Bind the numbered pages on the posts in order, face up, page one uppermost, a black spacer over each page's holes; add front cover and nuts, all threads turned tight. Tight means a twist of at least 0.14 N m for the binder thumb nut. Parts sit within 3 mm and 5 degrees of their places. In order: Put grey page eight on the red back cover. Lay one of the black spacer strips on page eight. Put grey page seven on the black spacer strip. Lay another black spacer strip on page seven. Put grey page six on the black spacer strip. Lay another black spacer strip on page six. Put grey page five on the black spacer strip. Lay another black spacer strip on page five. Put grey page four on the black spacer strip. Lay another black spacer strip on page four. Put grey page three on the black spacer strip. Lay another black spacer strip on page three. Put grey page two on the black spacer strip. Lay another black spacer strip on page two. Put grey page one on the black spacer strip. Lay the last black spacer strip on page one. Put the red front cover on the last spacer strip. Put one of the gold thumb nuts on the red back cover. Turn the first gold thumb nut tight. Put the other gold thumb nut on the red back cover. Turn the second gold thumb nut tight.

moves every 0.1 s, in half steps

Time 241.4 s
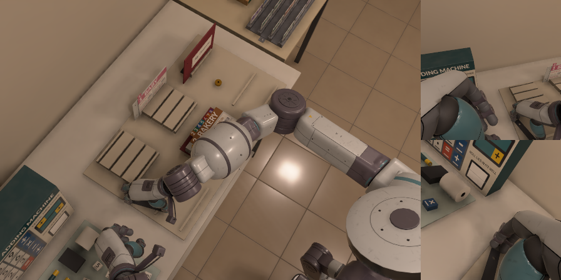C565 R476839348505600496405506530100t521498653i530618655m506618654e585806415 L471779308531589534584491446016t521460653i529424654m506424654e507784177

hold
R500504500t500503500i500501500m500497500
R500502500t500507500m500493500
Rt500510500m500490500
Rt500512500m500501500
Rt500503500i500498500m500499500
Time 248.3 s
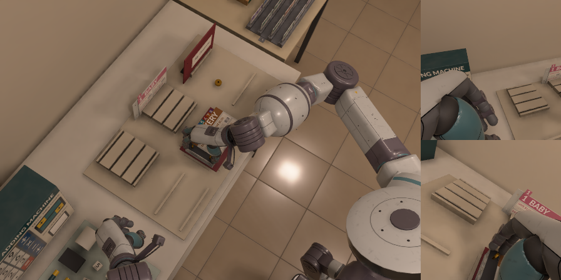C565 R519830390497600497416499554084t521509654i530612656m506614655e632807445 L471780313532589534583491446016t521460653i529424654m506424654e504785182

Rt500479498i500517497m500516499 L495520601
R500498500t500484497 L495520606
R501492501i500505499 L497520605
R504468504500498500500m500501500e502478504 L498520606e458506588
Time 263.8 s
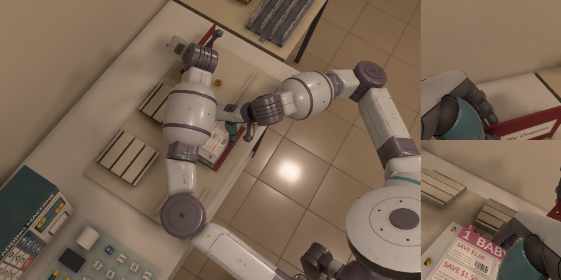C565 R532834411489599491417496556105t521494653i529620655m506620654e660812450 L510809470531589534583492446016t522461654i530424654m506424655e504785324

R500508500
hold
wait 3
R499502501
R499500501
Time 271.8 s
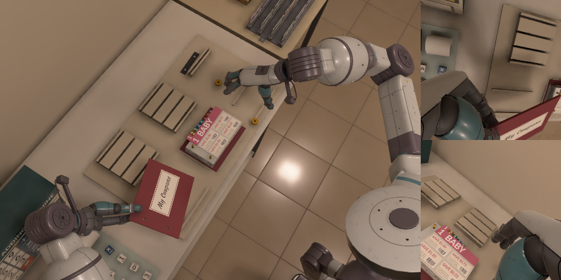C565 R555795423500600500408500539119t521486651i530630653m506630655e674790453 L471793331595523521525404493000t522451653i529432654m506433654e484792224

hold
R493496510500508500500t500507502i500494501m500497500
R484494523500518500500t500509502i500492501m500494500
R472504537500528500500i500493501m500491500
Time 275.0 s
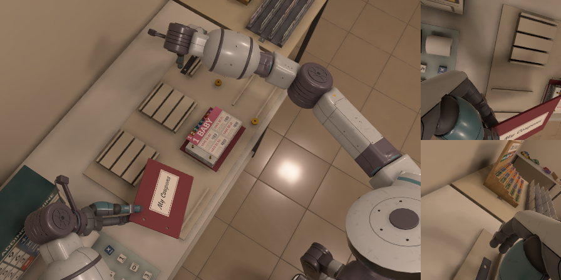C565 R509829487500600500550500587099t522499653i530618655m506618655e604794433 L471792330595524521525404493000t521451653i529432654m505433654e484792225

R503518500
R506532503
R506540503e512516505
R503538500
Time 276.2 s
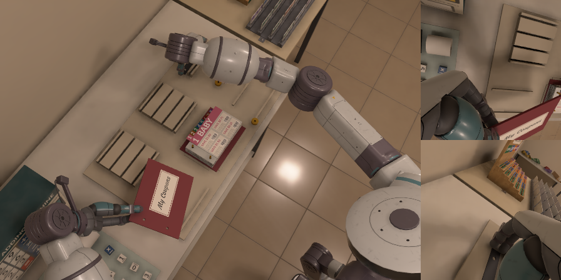C565 R510840487501600501550499587098t522499653i530617655m506618654e606799434 L471792330595524521525404493000t521451653i529432654m505433654e484792224

Rt500509500i500492500m500491500
Rt500511500i500490500m500488500
Rt500505500i500495500m500488500
Rt500505500i500495500m500502500
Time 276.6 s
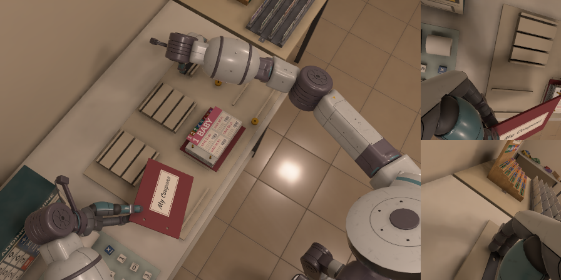C565 R510840487500600501550499587084t522505653i530608655m506611654e606799434 L471792330595524521526404493000t521451653i529432654m505433654e484792224

Ri500498500m500499500
Rt500515500i500492500m500495500
Rt501524499i500485500m500492500
Rt501526499i500484500m500491500
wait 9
R500506500
R500500500
R499484501
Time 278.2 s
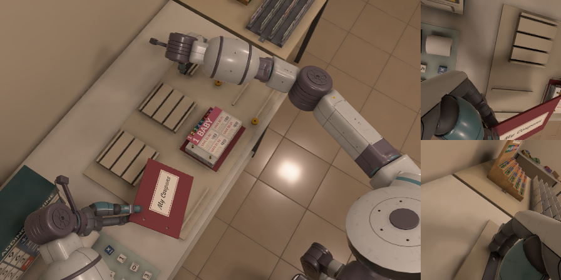C565 R510840487501600500550499587083t521507653i530608655m506612654e606799434 L471793330595524521525404493000t521451653i529432654m505433654e484792224

R501464499
R503438481500492500500 Lt498478491m501506497
R504428463500484500500
R506446440499474501500e538484524
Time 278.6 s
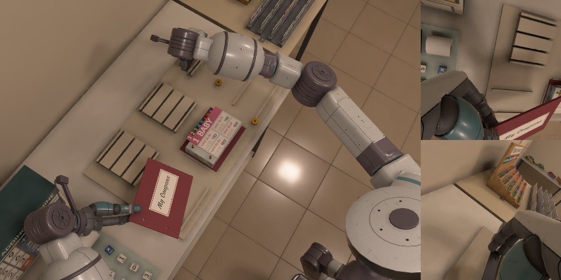C565 R510827482500600501543500590083t521507653i530608655m506612654e608795435 L471792330595523521525404493000t520451653i529432654m506433655e484792224

R509478425499466501500e547500529
R510494420499462499500e551502527
R509496419499462499500e545484525
R509494416499462499500e546464523
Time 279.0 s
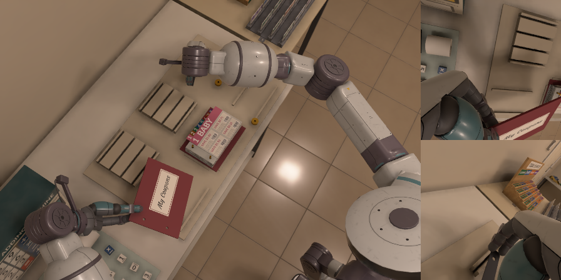C565 R512825465500600501517499599083t521507653i530608655m506612654e619794441 L471793331595523521525404493000t520451653i529432654m506433655e484792224

R510496415497462500500e544468520
R510496415497462500500e535486515
R510498417497464500500e527500511
R507498418496462499500e522502509
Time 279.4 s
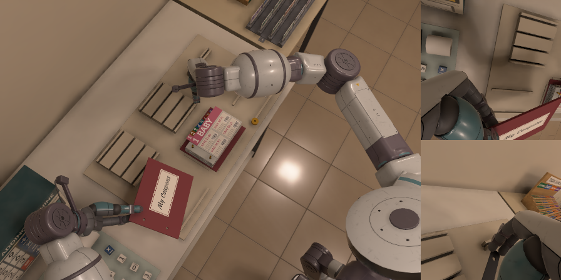C565 R514824447500600501489499599083t521507653i530608655m506612654e627790445 L471792330595523521525404493000t520451653i529432654m506433655e484792224

R507498418496462499500e520502507
R509496416497462500500
R509494416499462499500
R509496416499462499500
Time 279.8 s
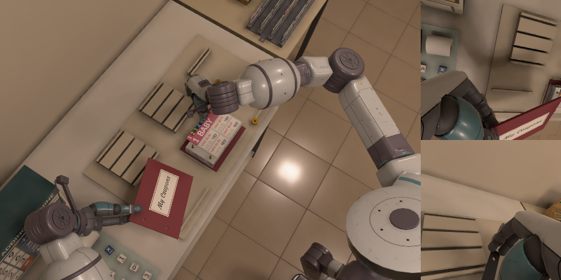C565 R516823429500600501461499592083t521507653i530608655m506612654e631790446 L471792330595524521525404493000t520451653i529432654m506433655e484792224

R506496416497462500500
R507496418497464500500e506498503
R507496418497464500500e506496503
R509494416499462499500e500498500
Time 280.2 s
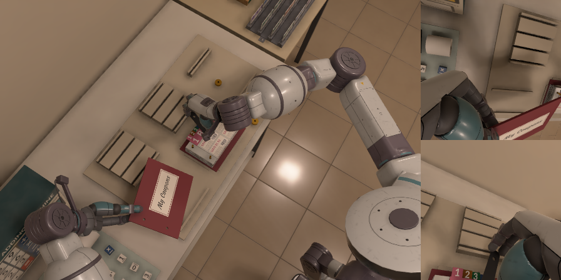C565 R517822411500600501438500578083t521507653i530608655m506612654e632790447 L471792330595523521525404493000t520451653i529432654m506433655e484792225

R507494418499462501500e499502499
R507496418497462500500e494502497
R507498423499464499500
R506506440499474499500
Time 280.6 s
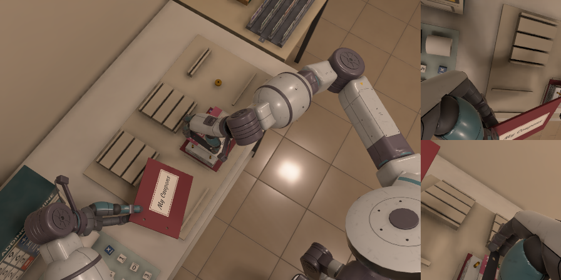C565 R519821396500600501421500561083t521507653i530608655m506612654e631790446 L471793330595523521525404493000t520451653i529432654m506433655e484792224

R502514462497484500500
R500512482497492500500
R501506496
hold
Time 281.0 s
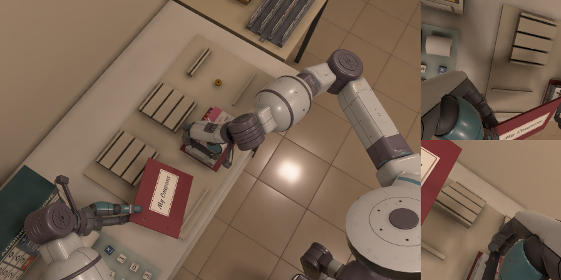C565 R519823391500600500416500555083t521507653i530608655m506612654e630792446 L471792330595524521525404493000t520451653i529432654m506433655e484792225

hold
R499508499500498500500t501523498i499485499
R496514499t501520499i499487499m500492499
R496516499t501518500i499489500m500493500
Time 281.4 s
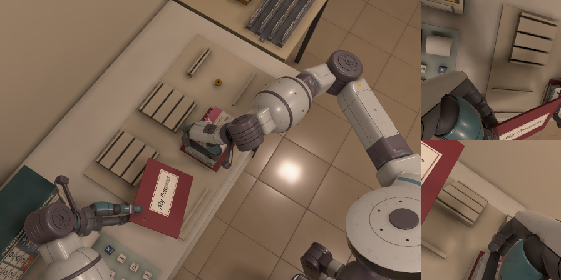C565 R519825390500600500416500554083t521507653i530608655m506612654e630793446 L471792330595524521525404493000t520451653i529432654m506433655e484792224

R499514499t501517500i499490500m500494500
R500514500t501516500i499491500
R501514501501500501500t501514500
R500512500i500491500m500495500
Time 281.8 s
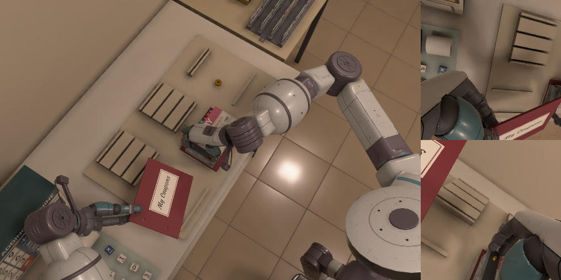C565 R519828390500600501416499554083t521507654i530608655m506612655e631795446 L471792330595524521525404493000t520451653i529432654m506433655e484792224

R500512500
Rt501513500i500492500
hold
hold
Rt501512500
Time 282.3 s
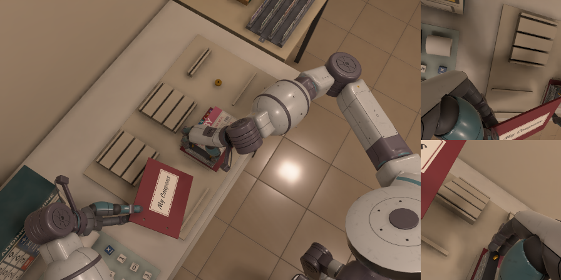C565 R519830390500600501416499554083t521507654i530608655m506612655e631796446 L471792330595524521525404493000t520451653i529432654m506433655e484792224

Rt500505501i499499501m500501500
R500498500t500490501i499510501m500510500
Rt500481499i500520499m500515500
Rt500480497i500516498m500515499
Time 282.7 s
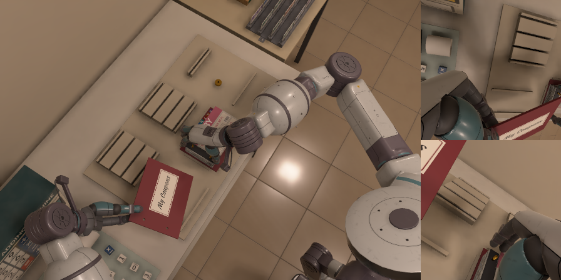C565 R519829390500600501416499554111t521493654i530624655m506625655e631796446 L471792330595524521525404493000t520451653i529432654m506433655e484792224

Ri500510497
Ri500504499m500504500
hold
hold
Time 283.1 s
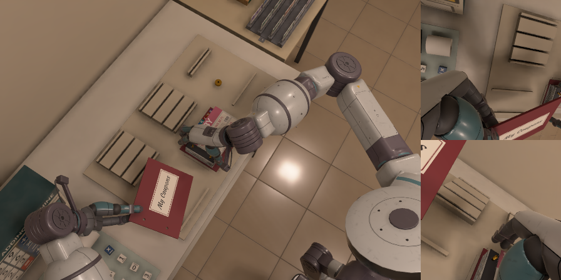C565 R519829390500600501416499554119t521487652i530630653m506631655e631796446 L471792330595524521525404493000t520451653i529432654m506433655e484792224

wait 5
R500498500
hold
R500492500e501490501 Lt500478491i501515494
R503470500e503478503
